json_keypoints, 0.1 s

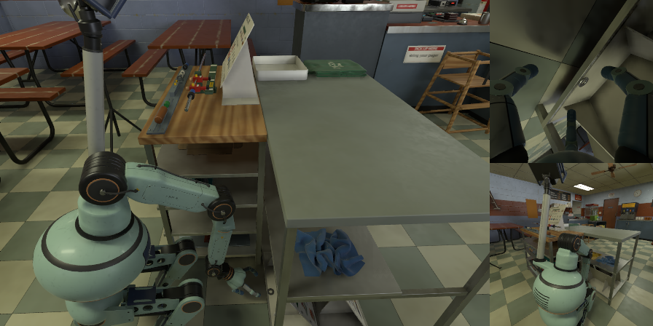R 431 -12 129, 65 -12 -75, 74 -15 66, 105, tips 0 -64 147, 51 30 147, -51 30 147. Base. Camera 201 -716 1332, 23 80 -56, 96 -28 0
{"arm": {"points": [353.2, 1.9, 218.9, 385.0, -2.7, 87.5, 477.0, -21.5, 169.8], "thumb": [0.0, -64.0, 146.7], "index": [50.7, 29.5, 146.5], "middle": [-50.6, 29.5, 146.5]}, "base": [0.0, 0.0, 0.000]}

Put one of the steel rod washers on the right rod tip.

{"arm": {"points": [362.7, 0.3, 220.2, 393.3, -3.6, 92.4, 476.4, -21.8, 157.9], "thumb": [0.0, -57.0, 146.7], "index": [40.7, 23.5, 146.5], "middle": [-40.6, 23.5, 146.5]}, "base": [0.1, 0.0, 0.000]}
